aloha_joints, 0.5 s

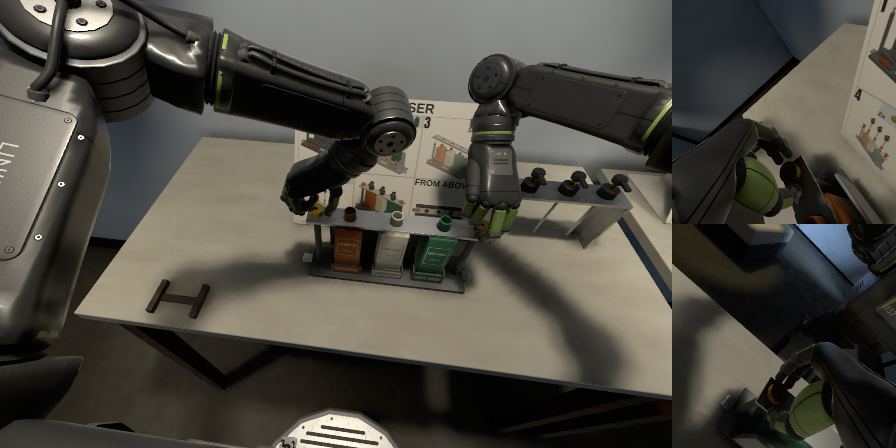R joints 101 27 -107 70 124 -112 -143, 461 -203 176, 0 -1 -100, -99 -11 0, 32, tips 15 23 124, 23 71 126, 6 70 125, -10 40 66, -22 39 60. L joints 112 8 -117 91 100 -103 160, 460 92 175, 0 0 -100, -8 -100 0, 33, tips 15 -23 124, 24 -70 125, 6 -71 125, -10 -40 66, -21 -39 60. Torso joints 425. Base. Head 7 50. Camera 102 9 569, 63 8 -77, 12 -99 0
[1.961, 0.140, -2.039, 1.597, 1.745, -1.789, 2.792, 0.34, 0.015, -0.023, 0.124, 0.024, -0.070, 0.125, 0.006, -0.071, 0.125, -0.010, -0.040, 0.066, -0.021, -0.039, 0.060, 1.757, 0.480, -1.876, 1.230, 2.169, -1.959, -2.499, 0.33, 0.015, 0.023, 0.124, 0.023, 0.071, 0.126, 0.006, 0.070, 0.125, -0.010, 0.040, 0.066, -0.022, 0.039, 0.060, 0.425, 0.000, 0.000, 0.000, 0.122, 0.873]

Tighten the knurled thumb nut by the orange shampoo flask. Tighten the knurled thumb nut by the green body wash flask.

[1.959, 0.138, -2.041, 1.592, 1.741, -1.788, 2.782, 0.24, 0.015, -0.028, 0.124, 0.024, -0.060, 0.125, 0.007, -0.066, 0.125, -0.010, -0.041, 0.066, -0.021, -0.039, 0.060, 1.755, 0.477, -1.877, 1.223, 2.169, -1.962, -2.494, 0.24, 0.015, 0.028, 0.124, 0.023, 0.065, 0.126, 0.006, 0.065, 0.125, -0.010, 0.040, 0.066, -0.021, 0.039, 0.060, 0.425, 0.000, 0.000, 0.000, 0.121, 0.873]
